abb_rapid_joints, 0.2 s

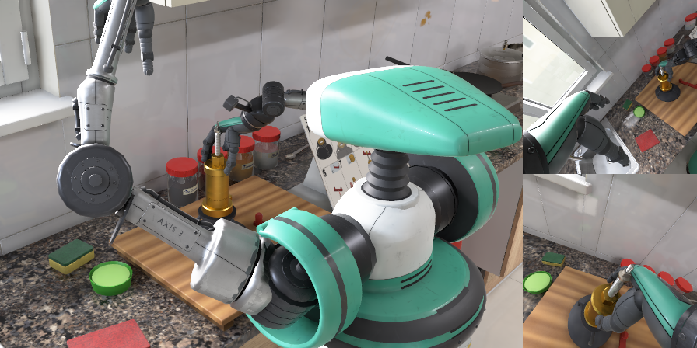R joints 95 54 -88 101 70 -60 66, 573 -159 260, 3 31 -95, 99 -12 -1, 68, tips 16 7 124, 23 89 126, 7 90 125, -10 43 56, -22 42 51. L joints 125 39 -55 82 91 -115 31, 401 180 635, 0 -1 -100, -96 29 0, 96, tips 15 12 123, 21 -106 124, 4 -106 125, -13 -107 122, -28 -104 102. Torso joints 344. Base. Camera -456 780 972, 61 -64 -47, -71 -70 4
T_ROB_R: MoveAbsJ [95.1,53.7,-88.3,100.5,69.8,-59.8,65.6], vmax, fine, tool0;
T_ROB_R: g_MoveTo 67.9;
T_ROB_R: Set_thumb [15.6,6.7,123.8];
T_ROB_R: Set_index [23.4,89.1,125.7];
T_ROB_R: Set_middle [6.9,90.1,125.2];
T_ROB_R: Set_ring [-10.0,42.6,56.0];
T_ROB_R: Set_little [-22.0,42.2,50.9];
T_ROB_L: MoveAbsJ [124.9,38.8,-55.2,81.6,90.9,-114.8,30.6], vmax, fine, tool0;
T_ROB_L: g_MoveTo 96.0;
T_ROB_L: Set_thumb [15.1,12.0,123.1];
T_ROB_L: Set_index [21.1,-105.7,124.2];
T_ROB_L: Set_middle [4.0,-106.2,125.3];
T_ROB_L: Set_ring [-12.5,-106.9,121.5];
T_ROB_L: Set_little [-28.1,-104.4,102.2];
Set_torso [344.5];
Set_base [0.0,0.0,0.0];

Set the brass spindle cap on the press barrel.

T_ROB_R: MoveAbsJ [95.0,54.5,-87.7,97.9,77.6,-56.1,52.4], vmax, fine, tool0;
T_ROB_R: g_MoveTo 65.6;
T_ROB_R: Set_thumb [15.0,7.0,123.5];
T_ROB_R: Set_index [23.4,87.3,125.7];
T_ROB_R: Set_middle [6.9,88.2,125.2];
T_ROB_R: Set_ring [-10.5,42.1,56.6];
T_ROB_R: Set_little [-21.7,42.2,50.8];
T_ROB_L: MoveAbsJ [125.4,38.5,-55.2,81.0,90.8,-115.1,30.5], vmax, fine, tool0;
Set_torso [342.2];
Set_base [0.2,0.0,0.0];
